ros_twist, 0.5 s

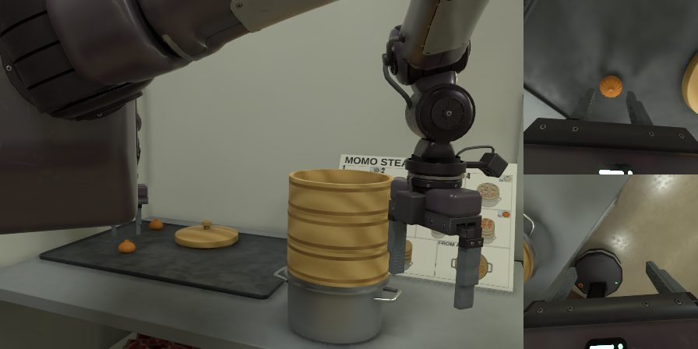R 473 -176 183, 0 0 -100, 0 -100 0, 110. L 194 632 63, 0 -1 -100, 100 -6 0, 49. Base. Camera 61 -628 400, 37 92 -15, 93 -38 1

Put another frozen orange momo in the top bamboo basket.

right_twist: {linear: {x: 0.000, y: 0.000, z: 0.000}, angular: {x: 0.00, y: 0.00, z: 0.00}}
right_gripper: {position: 0.110}
left_twist: {linear: {x: -0.001, y: -0.002, z: -0.032}, angular: {x: 0.00, y: 0.00, z: 0.00}}
left_gripper: {position: 0.049}
cmd_vel: {linear: {x: 0.000, y: 0.000}, angular: {z: 0.000}}
